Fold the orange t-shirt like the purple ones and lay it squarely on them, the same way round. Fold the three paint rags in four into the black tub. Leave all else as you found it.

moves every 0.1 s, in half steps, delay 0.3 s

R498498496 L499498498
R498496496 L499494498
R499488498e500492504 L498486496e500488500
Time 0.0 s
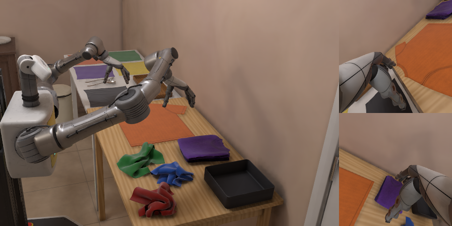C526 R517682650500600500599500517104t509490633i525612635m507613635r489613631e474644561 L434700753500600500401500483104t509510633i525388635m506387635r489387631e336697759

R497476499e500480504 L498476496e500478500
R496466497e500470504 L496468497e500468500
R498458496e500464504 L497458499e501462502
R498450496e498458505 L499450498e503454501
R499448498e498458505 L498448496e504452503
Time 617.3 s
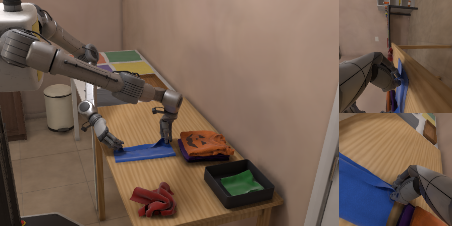C526 R506731651508595471477530593007t517539634i525562635m506562635r489563631e469635577 L451730634579561497493514599007t517461634i525438635m506438635r489438631e399657733

R496500505515500503500t500499500i500501500m500501500r500501500 L500496500510484527500t500501500i500499500m500499500r500499500
R494500506515500503500t499497500i500504500m500504500r500504500 L502496499511484528500t499504500i500496500m500496500r500496500
R495498507515500503500t500499500i500501500m500501500r500501500 L502494499509486529500t500501500i500500499m500499500r500500501e556462481
R495496507513500502500t499496500i500504500m500504500r500504500 L500494500508490527500t500503500i500497500m500497500r500497500
R495498507511500503500t500499500i500501500m500501500r500501500 L501496502507492526500t500501500i500499500m500499500r500499500
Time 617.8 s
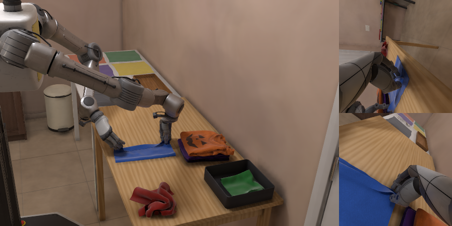C526 R505732653503599486476515596016t516535634i525566635m507566635r489567631e468638572 L451730635566574512479503598015t516465634i525434636m506434635r488433631e405654731

R495498507511500503500t499496500i500504500m500504500r500504500 L500496504505494522500t499504500i500496500m500496500r500496500
R494494510510500501500t500499500i500501500m500501500r500501500 L499496507503496519500t500501500i500499500m500499500r500499500
R492494511508500502500t499496500i500504500m500504500r500504500 L499496510502498517500t499503500i500497500m500497500r500497500
R492496514508500502500t500499500i500501500m500501500r500501500 L499496514501498515500t500501500i500499500m500499500r500499500
R492496515508500502500t499496500i500504500m500504500r500504500 L497496520501496515500t499504500i500496500m500496500r500496500
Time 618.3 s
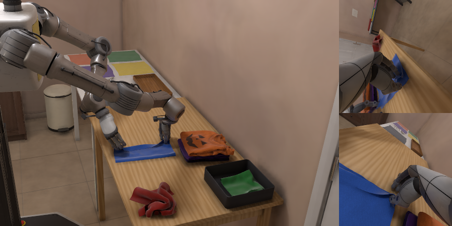C526 R504732656501600498476502597023t515531634i525570635m507570635r489571631e466642570 L451730637545587523471490595022t515468634i525430635m506430635r488430631e417644727

R494496515507500501500 L496496523500498513500t499506500i500494500m500494500r500494500
R494496510506500499500 L496498523500498513500t499506500i500494500r500494500
R493496508504500500500 L495498521500498512500
R494492506 L494496522499498510500
R493486504500502500500 L493496524497500511500
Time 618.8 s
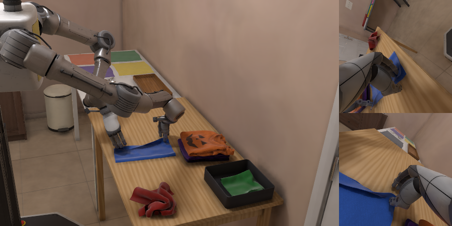C526 R503731660499600505476495597032t515527634i525575635m507575635r489576631e465644571 L450730641531592525471485594032t515473634i525425635m506425635r488424631e420637729

R492478502e511484494 L496496525497500511500
R491470500500502500500 L496494525499500510500
R491466500 L495488521498500508500
R492466498500504500500 L499480519496500509500
R493470499 L498472517494500510500
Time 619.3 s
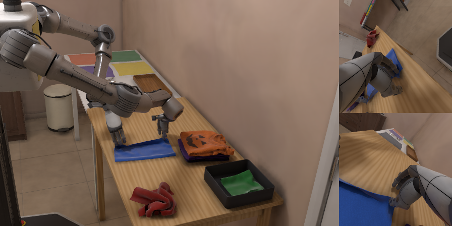C526 R501729662499600507477493597033t514526634i525576635m507576635r489576631e466642570 L449730648521595523472483594039t514477634i525421635m506422635r488421631e420630733

R495478498 L500466516494500510500
R493488499501500502500 L500466512496502509500e515446506
R497494499 L499470507497502506500e514454501
L499482503497500504500
hold
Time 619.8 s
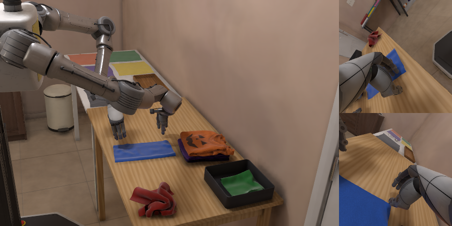C526 R500722662499600507479493597034t514526634i525576635m507576635r489576631e469638565 L448724653513597519473485595039t514477634i525421635m506422635r488421631e420621738

hold
hold
hold
R493492490499506498500 L502494508500498500500
R488486482499514498500 L507490517498496501500
R483482477500518500500 L511486524496494502500
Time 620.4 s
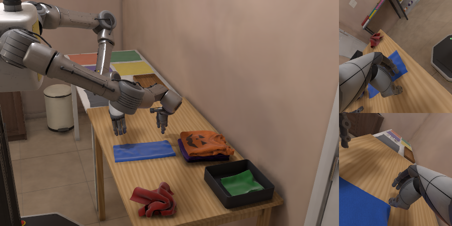C526 R500721663498600507479493597034t514526634i525576635m507576635r489576631e469638565 L448720654510598517474486596039t514477634i525421635m506422635r488421631e421615739

R478482473500522500500 L514484529496494502500i500501500r500501500
R476480468500526500500 L517480536495494503500
R470480466500528500500e495502441 L520478541495492503500t500499500
R467480465500530500500 L520476546495490503500
R467480464500532500500 L521474548493490504500t500498500
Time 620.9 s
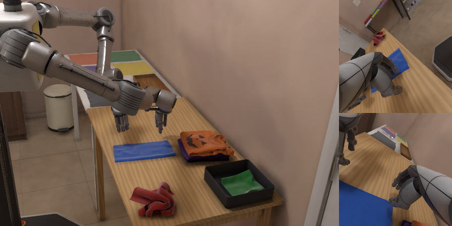C526 R497718658500600506492494599034t514526634i525576635m507576635r489576631e470635556 L450718660508599515471488595039t514477634i525422635m506422635r488421631e419611742

R467482464501534502500 L522474549492490502500t500499500m500501500
R465482465500534500500 L522474549492490502500i500501500r500501500
R466484466500534500500 L522474549493490504500
R467488468500534500500 L524474548495490503500m500501500
R468492470498532501500 L520476546495490503500
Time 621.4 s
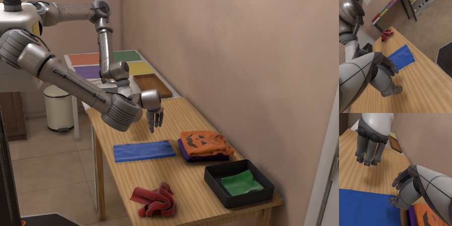C526 R489713649501600506521494598034t514526634i525576635m507576635r489576631e464642538 L457711672505600509463494593037t514475634i525422635m506422635r488422631e413602748

R469496472498530501500 L518478542495492503500
R466502475498530501500 L516480534495492503500
R464506476497532499500 L514484529496494502500t500499500
R463508477497534499500 L510488522498496501500
R458514477498536501500 L506490515498496501500
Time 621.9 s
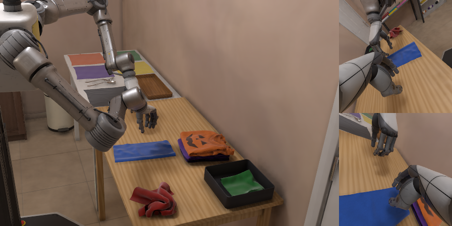C526 R481709641502600505549494587034t514526634i525576635m507576635r489576631e453655529 L463705685502600503455498589036t514475634i525423635m506423635r488423631e409592751

R455520477498538501500e447548508
R456522478498538501500
R456526478496538502500 L497500499
R456528478496538502500
R458528482497536499500
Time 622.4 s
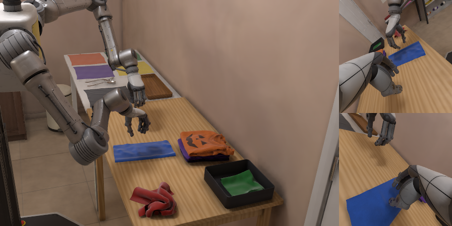C526 R471712635503600504575495566034t514526634i525576635m507576635r489576631e439668528 L465702690500600500451500587035t514475634i525423635m506424635r488423631e409588751

R462530484497532499500
R467530486496528502500e458528518
R473530488496524502500e467520515
R481528490498516501500
R487524493500510500500
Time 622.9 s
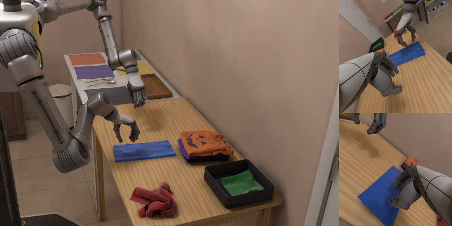C526 R460719630504600502593496538034t514526634i525576635m507576635r489576631e423680532 L465702691500600500451500587035t514475634i525423635m506424635r488423631e409588751

R493524495
R496522497
R498522496
R499522498500500500500
R499522498
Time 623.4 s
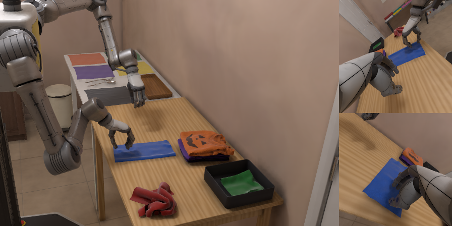C526 R455726628503600501597497524034t514526634i525576635m507576635r489576631e416684534 L465702691500600500451500587035t514475634i525423635m506424635r488423631e409588751

R499518498
R499514498
R499512498
R497508499500500500500
Rt500501500
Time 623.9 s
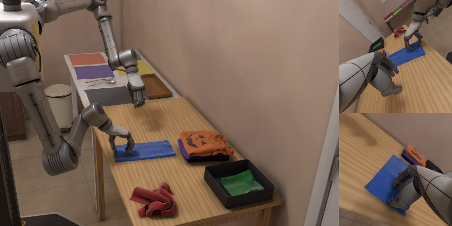C526 R455733628503600501597497524034t514526634i525576635m507576635r489576631e414685534 L465702691500600500451500587035t514475634i525423635m506424635r488423631e409588751

R499506498
hold
Rt500502500i500499500m500498500r500499500
Rt500504500m500499500r500496500
Rt501512498i499494499m500497499r500494500
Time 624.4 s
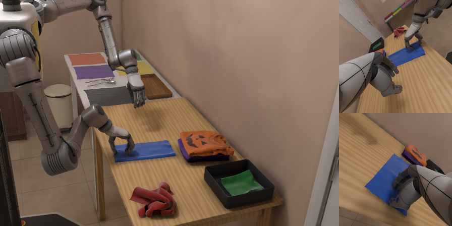C526 R455734628502600500597498524033t515526634i525576635m507576635r489576631e414685534 L465702691500600500451500587035t514475634i525423635m506424635r488423631e409588751

R497506499t502519495i499490498m500495498e504500500
Rt502519494i499490497m500494498r500497500e504500500
R499504498501500497500t500513496i500493498m500495499r500497500
Rt499506499
Rt499504500i500496500m500497500r500497500
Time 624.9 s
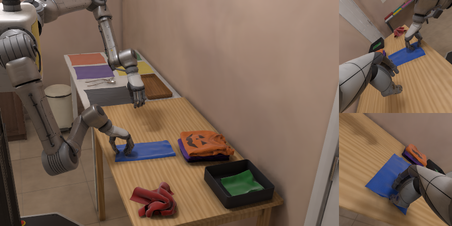C526 R455734628502600500597498524013t517540631i524567634m507571634r489570631e414685534 L465702691500600500451500587035t514475634i525423635m506424635r488423631e409588751

R496500497t499504499m500497500
Rt499505499i499495499m500496500r500497500 L499498498
R496502497501500497500t499505499i499494499m500496500r500497500
Rt499505498i499493498r500497500
Rt499506498m499496499r500497500
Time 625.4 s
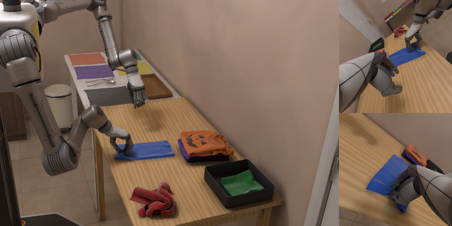C526 R455734628504600501597496524002t518547630i524564634m507566634r489566631e414685534 L465702691500600500451500587035t514475634i525423635m506424635r488423631e409588751

Rt499506498i500492498
Rt499506498m500496499
R495502496499500498500t500507498r500499500
R495502496501500497500t500508497i499492497m500496499r500498500
Rt500508497
R496502497501500497500t500508497
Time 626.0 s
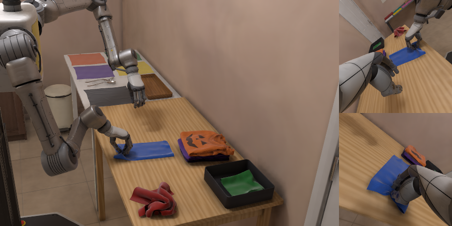C526 R455734628505600501597495524000t518548630i525563634m506564634r489562631e413685534 L465702691500600500451500587035t514475634i525423635m506424635r488423631e409588751

Rt500508497
Rt500508497i499491497m500495498
Rt500508497r500499500
R498502496t500508497
Rt500508497
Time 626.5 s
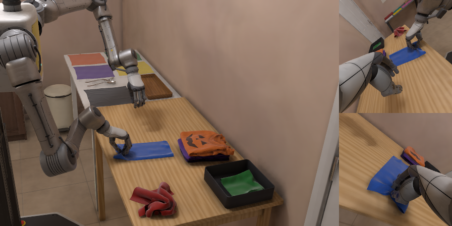C526 R455734628508600502597492524000t518548631i525563634m506563635r489560631e412685533 L465702691500600500451500587035t514475634i525423635m506424635r488423631e409588751

Rt500509497i498491497
Rt500509497
Rt500509497
Rt500509497r500499500
R496500497t500509497
R495496496t500509496
R495492496t500509496m500494498
R495488496t500509496
R494484497t500509496
R494482497t500509496i499490497
R494480497t500510496
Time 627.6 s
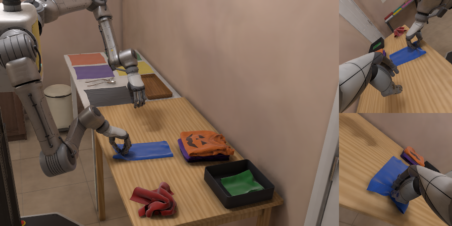C526 R454733628508600502597492524000t518548631i524563635m507563634r489559631e412685533 L465702691500600500451500587035t514475634i525423635m506424635r488423631e409588751

R494476497499500503500t500510496e510496501
R492472498t500510496i498490496r500499500e513496502
R492468498499500503500t500511496
R492468498499500503500t500511496
R494470497499500503500t500511496
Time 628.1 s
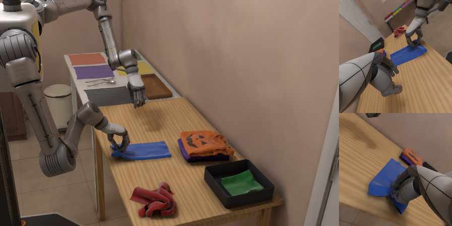C526 R453728627507600502597493524000t518548631i525562635m507562634r489559631e412685533 L465702691500600500451500587035t514475634i525423635m506424635r488423631e409588751

R494476497499500503500t500511495m499495498
R495482498499500503500t500511495
R496490497t500511495
R499496498t500511496
R499498498t500511496
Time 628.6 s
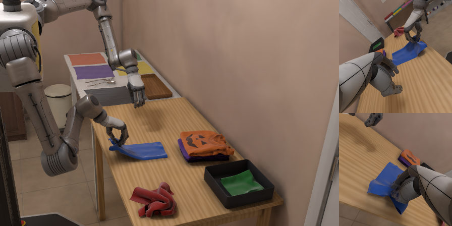C526 R451721627504600501597496524000t518548632i524563635m507562635r489558631e414685533 L465702691500600500451500587035t514475634i525423635m506424635r488423631e409588751

Rt500511496
Rt500511495i499489496
Rt500511495m500495498
R502494499t500511495
R507490501499500503500t500511495
R514484501t500511496
R519480501498500505500t500511496
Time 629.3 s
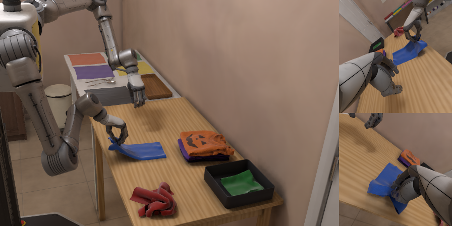C526 R451720627504600501597496524000t518548631i525563635m506561635r489558631e414685534 L465702691500600500451500587035t514475634i525423635m506424635r488423631e409588751

R522478502498500505500t500511495e529490512
R523478504498500505500t500511495r500499500
R525480504499500507500t500511495
R524486503498500508500t500511495m500495498
R526488502497500506500t500511495
